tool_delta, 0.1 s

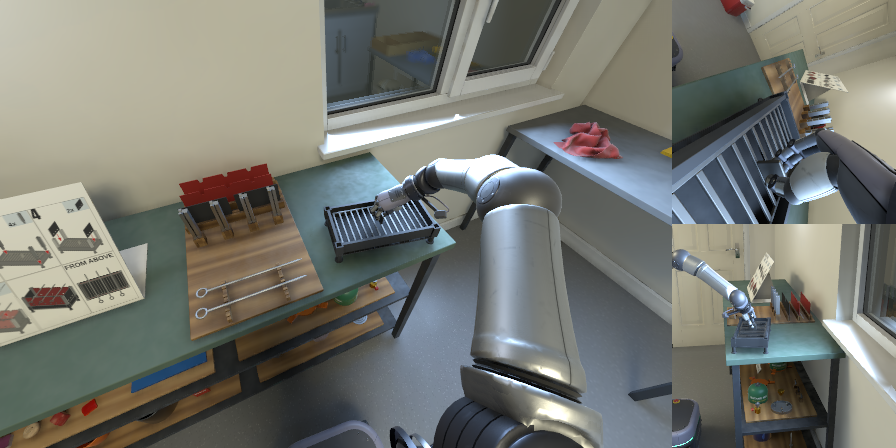R 126 543 523, -17 93 33, -96 -8 -28, 7, tips 13 28 104, 21 48 105, 6 48 105, -8 36 47. Base. Head -18 48. Camera 623, 0 74 67, 100 0 0

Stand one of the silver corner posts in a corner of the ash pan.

R500500500500500500502t500501500i500503500m500503500r500498505
